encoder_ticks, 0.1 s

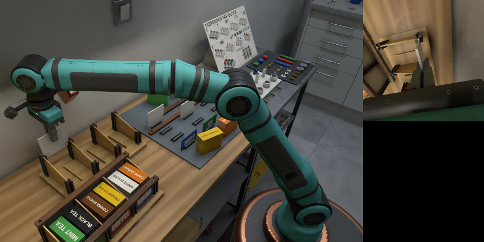R joints -40 32 58 -1 90 127, 753 583 150, 0 -2 -100, 100 6 -1, 3. Camera 20 881 780, 48 -62 -62, -77 -64 5
1589,2415,2710,2038,3075,3494,3

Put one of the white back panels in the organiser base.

1592,2409,2765,2044,3019,3492,0
